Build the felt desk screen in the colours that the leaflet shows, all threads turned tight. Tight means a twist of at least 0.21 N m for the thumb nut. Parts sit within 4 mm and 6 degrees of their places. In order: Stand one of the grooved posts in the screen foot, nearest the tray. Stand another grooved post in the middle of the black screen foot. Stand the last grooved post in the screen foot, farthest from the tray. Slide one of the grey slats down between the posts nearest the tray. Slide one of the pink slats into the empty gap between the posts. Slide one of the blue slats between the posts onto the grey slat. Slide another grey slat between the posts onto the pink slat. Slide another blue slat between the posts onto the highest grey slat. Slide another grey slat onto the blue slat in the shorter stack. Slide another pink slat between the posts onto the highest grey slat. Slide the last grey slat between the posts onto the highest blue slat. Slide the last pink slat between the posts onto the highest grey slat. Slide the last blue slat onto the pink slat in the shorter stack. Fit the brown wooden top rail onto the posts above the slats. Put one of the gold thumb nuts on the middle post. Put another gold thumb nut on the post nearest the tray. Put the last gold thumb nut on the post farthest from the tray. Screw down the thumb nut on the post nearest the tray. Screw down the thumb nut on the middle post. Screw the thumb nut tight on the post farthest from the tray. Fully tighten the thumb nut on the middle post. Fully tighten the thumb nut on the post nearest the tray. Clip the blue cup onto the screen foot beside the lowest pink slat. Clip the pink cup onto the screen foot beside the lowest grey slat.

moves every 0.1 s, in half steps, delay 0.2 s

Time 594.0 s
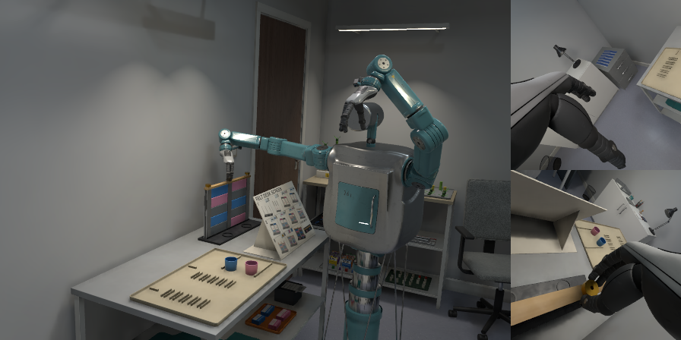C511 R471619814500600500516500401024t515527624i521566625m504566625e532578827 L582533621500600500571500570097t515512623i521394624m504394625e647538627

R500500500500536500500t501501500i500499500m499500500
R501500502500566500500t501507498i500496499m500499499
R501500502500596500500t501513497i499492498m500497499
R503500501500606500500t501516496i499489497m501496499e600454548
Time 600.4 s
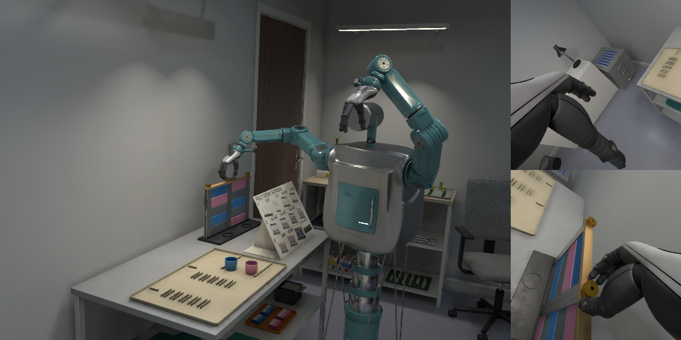C511 R471619814500600500434500425036t515522624i522573626m504572625e557569841 L582533621500600500571500570097t515512623i521394624m504394625e647538627

R498498501501398502500
R499500503503400501500
R501502502502420499500
R502506499502450499500
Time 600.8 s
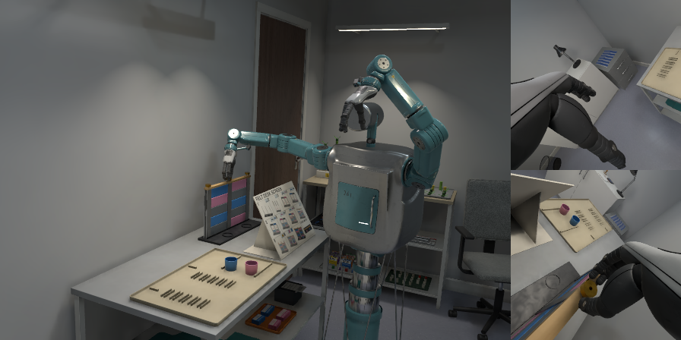C511 R471618814500600499501499400036t515522624i522573626m504572625e538577832 L582533621500600500571500570097t515512623i521394624m504394625e647538627

R501506502502476499500
hold
hold
R500500500
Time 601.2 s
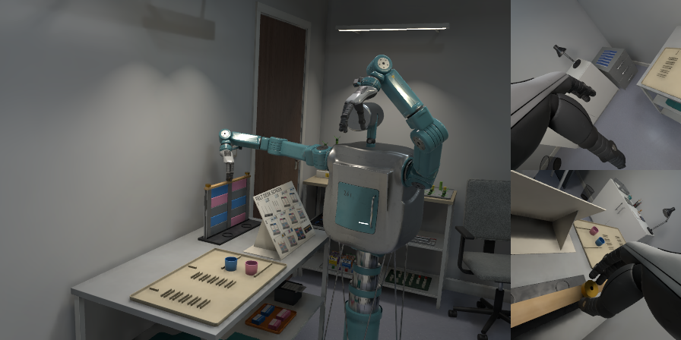C511 R471619814500600499517499401036t515522624i522573626m504572625e531579826 L582533621500600500571500570097t515512623i521394624m504394625e647538627

Ri500498500
Rt500504500i500494499m500495500
Ri500494500
R500500500500502500500t500504500i500494500m500495500
Rt500504500i500496500m500495500
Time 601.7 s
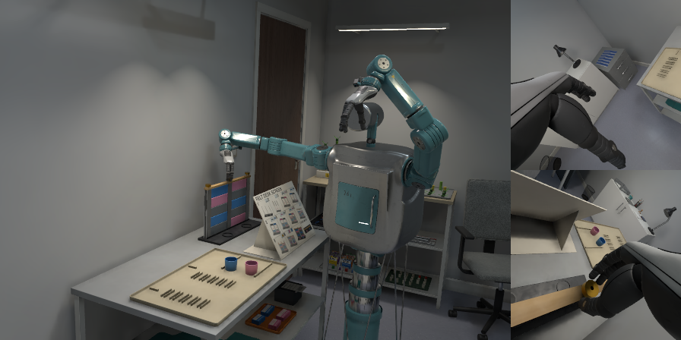C511 R471619814500600500517499401031t515523624i522569625m504570625e531578826 L582533621500600500571500570097t515512623i521394624m504394625e647538627

R500500500500506500500m500495500
R500500500500510500500t500503500i499500500m500495500
R501500502500518500500t500504500m500495500
R501500502500526500500t500499500i500498500m501500500
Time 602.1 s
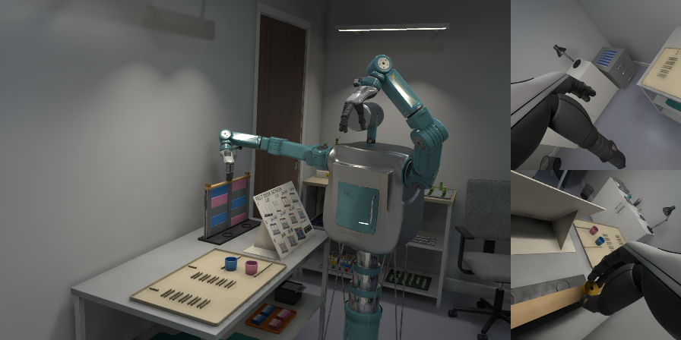C511 R471619814500600499512499401022t515527624i522566626m504564625e533578828 L582533621500600500571500570097t515512623i521394624m504394625e647538627

R500500500502552499500t501505499i500494499m500499499
R500502500502588499500t502511497i500490497m500496498
R503500501500604500500t502516496i499489497m500495498
R504500500498604501500i499490497
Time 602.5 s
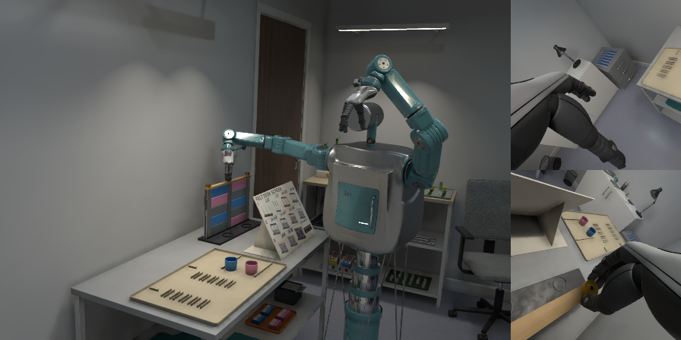C511 R471619814501600501483501401021t515528624i521565626m504563625e544575835 L582533621500600500571500570097t515512623i521394624m504394625e647538627

R502500499498596501500i499489497m500494498e575442521
R502500499498586501500t503514496
R502500499500580500500
R502500499500576500500
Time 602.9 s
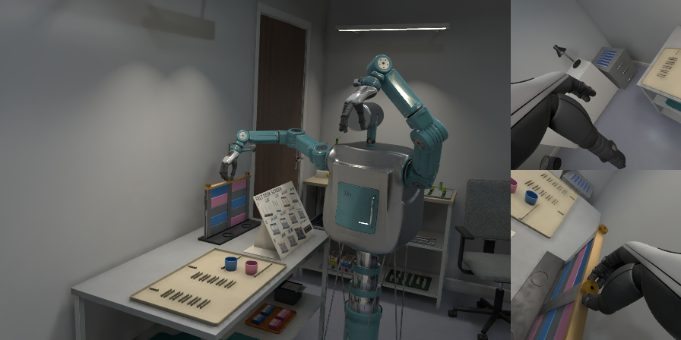C511 R471619814501600500418500443019t514529624i521564626m504562625e559563840 L582533621500600500571500570097t515512623i521394624m504394625e647538627

R502500499501572502500
R502500499501570502500
R502500499500568500500e467392413
R501500497500568500500e464420419
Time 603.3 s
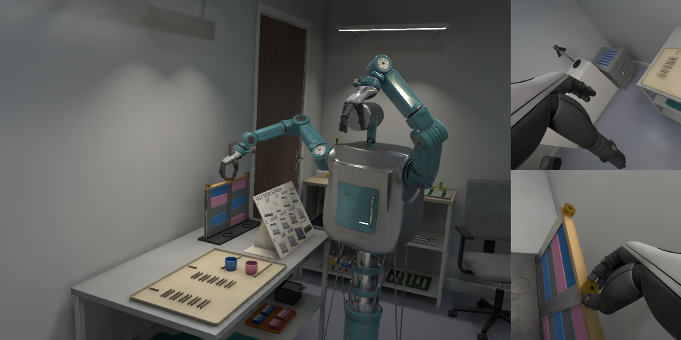C511 R471619814500600500400500493019t515530624i521565626m503562625e560543832 L582533621500600500571500570097t515512623i521394624m504394625e647538627

R500500496500572500500e470468457
R499500498500586500500e467500482
R499500498500600500500e453518488
R499500498501608502500
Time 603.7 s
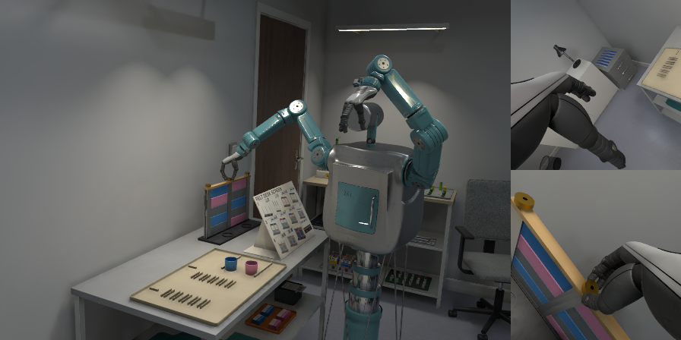C511 R471619814500600499411501546019t514530624i521565626m503562625e553534821 L582533621500600500571500570097t515512623i521394624m504394625e647538627

R496500498503608501500
R497500499502606499500
R497500499500606500500
R497500499500606500500e430534455
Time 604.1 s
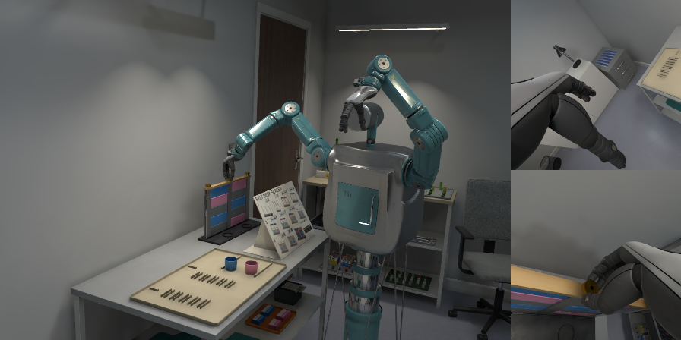C511 R471619813500600500460500592019t514529624i521564626m503562625e540538814 L582533621500600500571500570097t515512623i521394624m504394625e647538627

R498498501500608500500e431536450
R498498501500610500500e436540447
R497500499500610500500t504515496m501495498
R498500501500610500500
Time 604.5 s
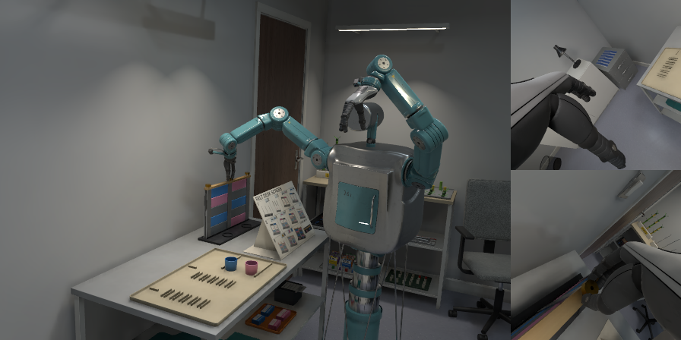C511 R471619814500600500546500589019t514529624i521564626m503562625e526545804 L582533621500600500571500570097t515512623i521394624m504394625e647538627

R498498501500606500500e452560461
R497498502500580500500
R497498502500552500500
R499498503498540501500
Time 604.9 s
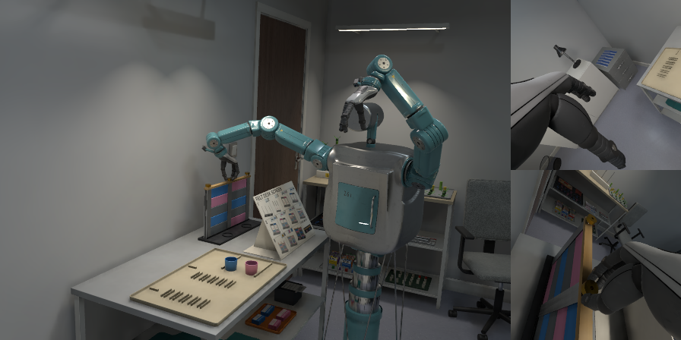C511 R471619814500600501593500537019t514530624i521565626m504562625e516557797 L582533621500600500571500570097t515512623i521394624m504394625e647538628

R499500503500538500500
R499500503500538500500e485528483
R499498503500530500500e488520475
hold
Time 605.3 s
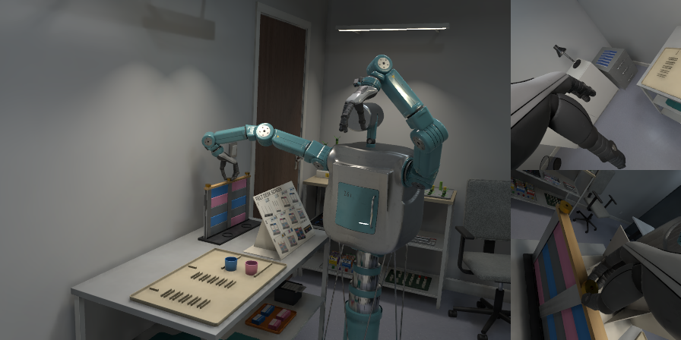C511 R471619814500600500600500509019t515530624i521565626m504562625e513563795 L582533621500600500571500570097t515512623i521394624m504394625e647538628

hold
hold
Rt503511497i500491497m500496498
R499498503500498500500t501504499i500497499m500499499
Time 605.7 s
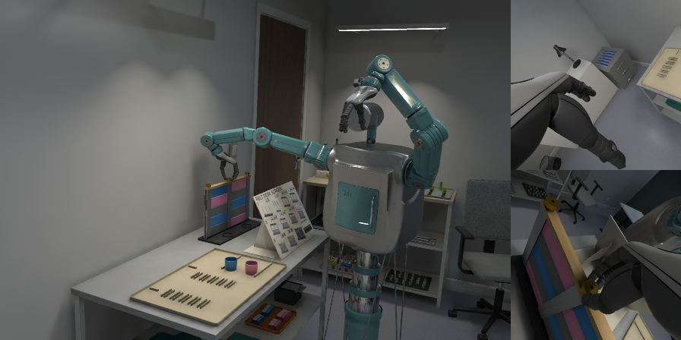C511 R471619814500600500600500503019t515529624i521565626m504562625e512564793 L582533621500600500571500570097t515512623i521394624m504394625e647538627

R499498503500494500500t500499500i500501500m500501500
R499498503500490500500t500499500i500501500m500501500
R499496503500478500500t500498500i500502500m500502500
R498496501500462500500t500498500i500502500m500502500e515462503
R500498500501432502500t500494500i500506500m500507500
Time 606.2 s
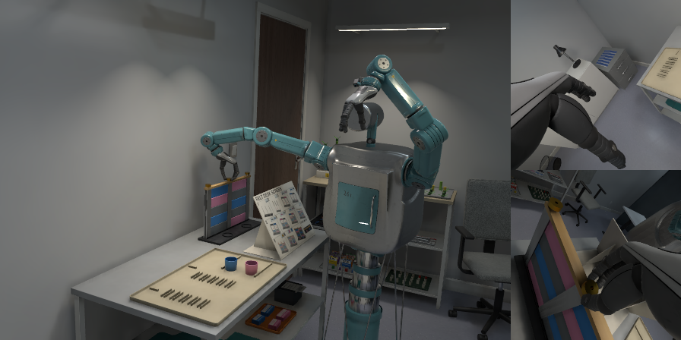C511 R471619814501600500599499515024t514527624i521567626m504565625e513562793 L582533621500600500571500570097t515512623i521394624m504394625e647538627

R499500498498404501500m501509500
R502498499500390500500t501495500m501508499
R502500499500388500500m500503500e553418508
R502500499500388500500
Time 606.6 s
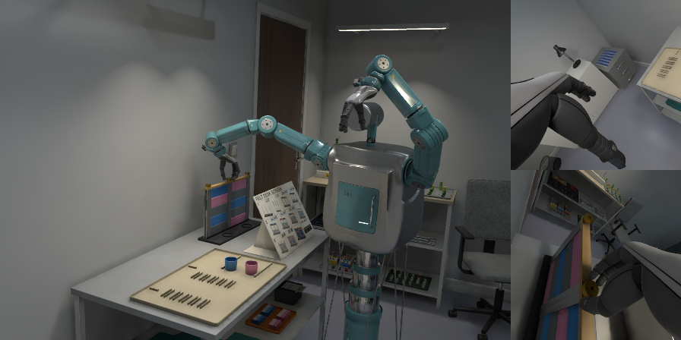C511 R470618814500600500565500576036t515522624i521573626m504574625e520547794 L582533621500600500571500570097t515512623i521394624m504394625e647538627

R502500499500390500500m500498500e564446546
R503500498500394500500
R502502499500400500500m500499500e566482573
R502500499500402500500
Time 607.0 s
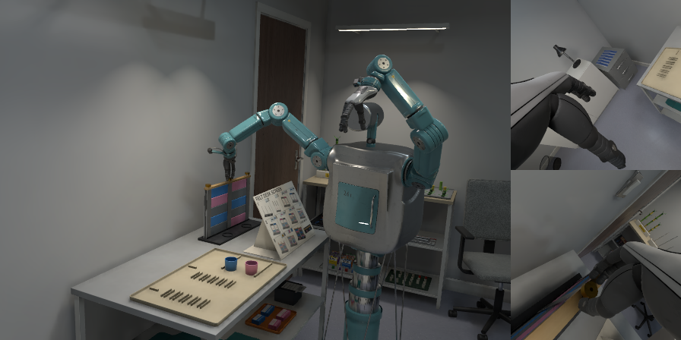C511 R471618814500600500500500600036t515521624i521573626m504573625e533534802 L582533621500600500571500570097t515512623i521394624m504394625e647538627

R501502497500402500500
R502500499500400500500
R503500501500398500500
R501500502498404501500
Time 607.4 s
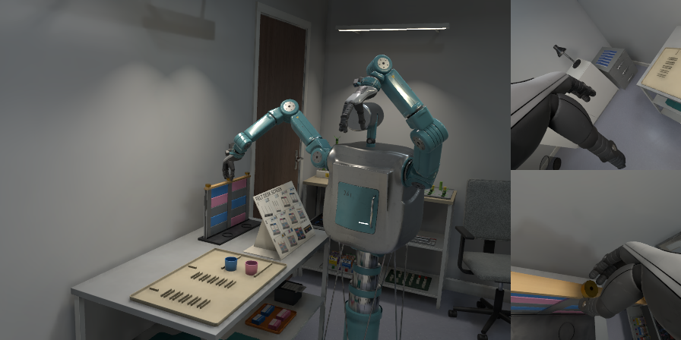C511 R471618813500600500427500568036t515521624i521573626m504572625e547533816 L582533621500600500571500570097t515512623i521394624m504394625e647538627

R501500502498412501500
R498498501500420500500e539538551
R498498501500426500500e536566565
R500500500500430500500
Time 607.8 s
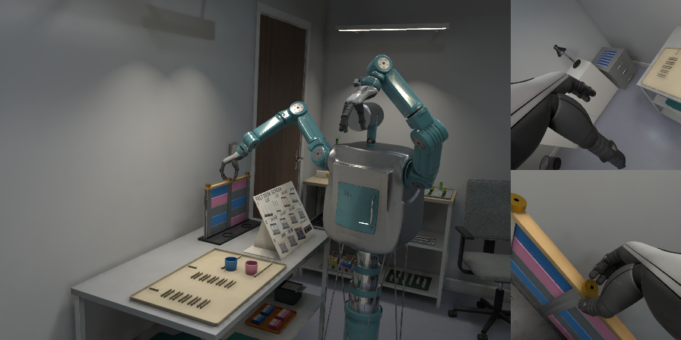C511 R471618814500600500402500518036t515521624i521573626m504572625e558538827 L582533621500600500571500570097t515512623i521394624m504394625e647538627

R500502500500434500500
R500500500502434499500
R500500500502430499500
R500500500501424502500
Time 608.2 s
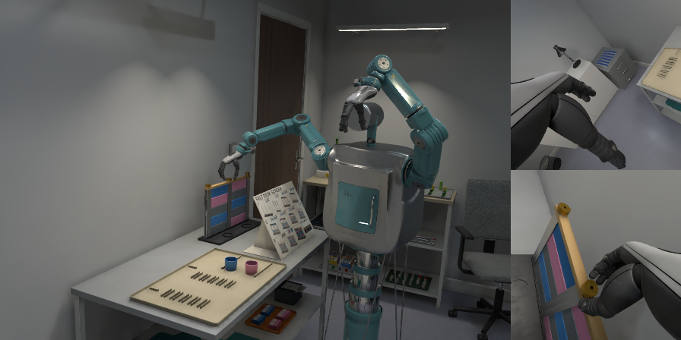C511 R471618814501600499405500470036t515521624i521573626m504572625e562555839 L582533621500600500571500570097t515512623i521394624m504394625e647538627

R498500501501418502500
R499500503500410500500
R498500501500402500500
R498500501501398502500
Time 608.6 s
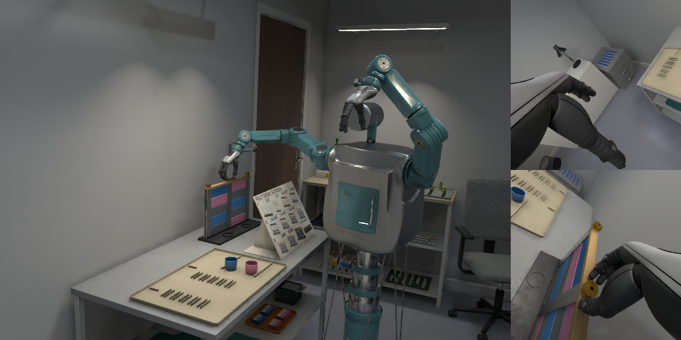C511 R471618814500600499438500422036t515521624i521573626m504572625e554571840 L582533621500600500571500570097t515512623i521394624m504394625e647538627

R498500501503398501500
R501502502502416499500
R503504501502446499500
R501504502502474499500
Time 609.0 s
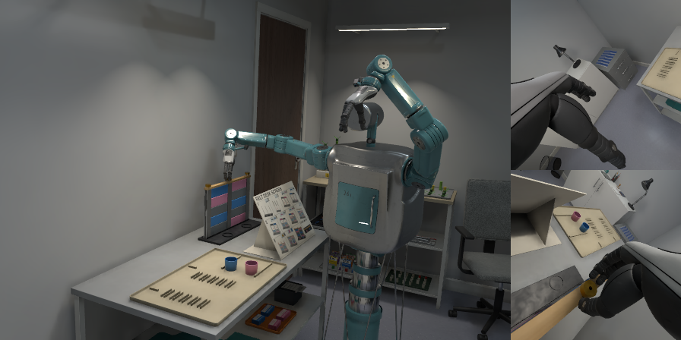C511 R471618814500600499503499400036t515521624i521573626m504572625e535577830 L582533621500600500571500570097t515512623i521394624m504394625e647538627

R501502502502490499500
hold
hold
Rt500502500i500495499m500497500
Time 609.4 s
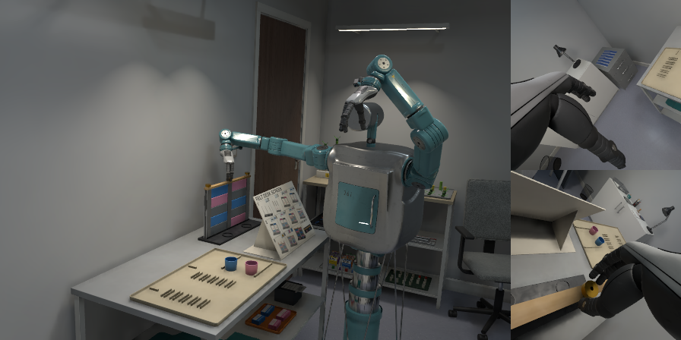C511 R471619814500600499515499401036t515521624i521573626m504572625e532578827 L582533621500600500571500570097t515512623i521394624m504394625e647538627

R500500500503502501500t500504500i500493499m500495500
R500500500501504502500t500504500m500495500
R500500500500504500500t500504500i500496500m500495500
R500500500500506500500t500504500i500496500m500495500
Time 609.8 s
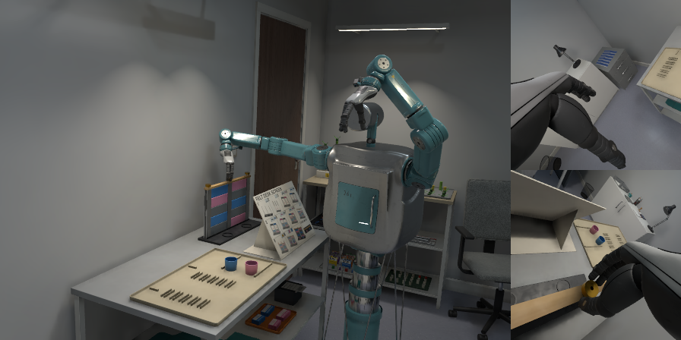C511 R471619814500600500514500401028t515524624i521567625m504568625e532578827 L582533621500600500571500570097t515512623i521394624m504394625e647538627

R500500500500512500500i500499500m500495500
R500500500500522500500t500504500i500501500m500495500
R501500502500536500500t500499500m500495500
R501500502500564500500t501506499i499495499m500498499
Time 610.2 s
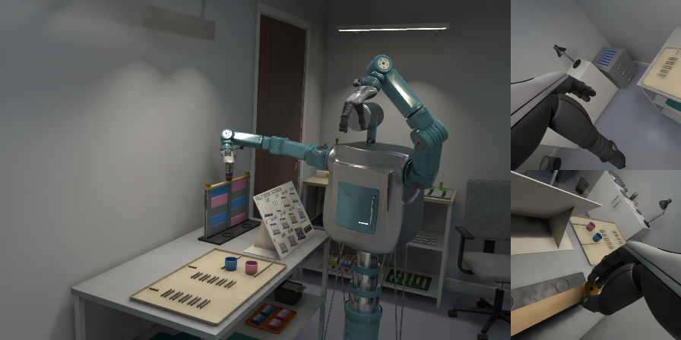C511 R471619814500600500501500400022t515527624i522566625m504563626e535577830 L582533621500600500571500570097t515512623i521394624m504394625e647538627

R503500501500592500500t502513496i499490497m500496497e589464552
R503500501498602501500t502521493i499486496m500494496
R502500499498596501500m501493497
R502500499498588501500t503519494m501492497
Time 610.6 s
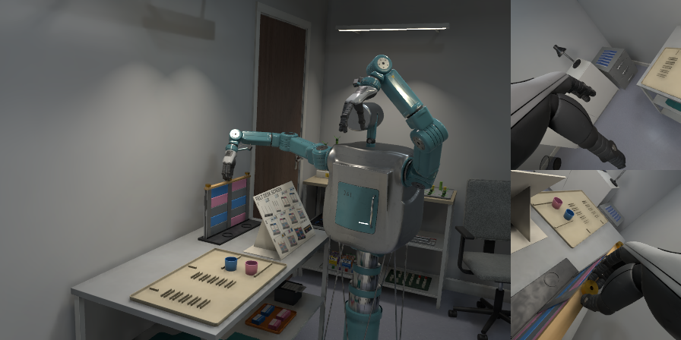C511 R471619814500600501442501419019t514529624i521565625m504563625e551571839 L582533621500600500571500570097t515512623i521394624m504394625e647538627

R502500499498580501500i499487496
R502500499500574500500
R502500499500572500500e512402465
R502498499500568500500
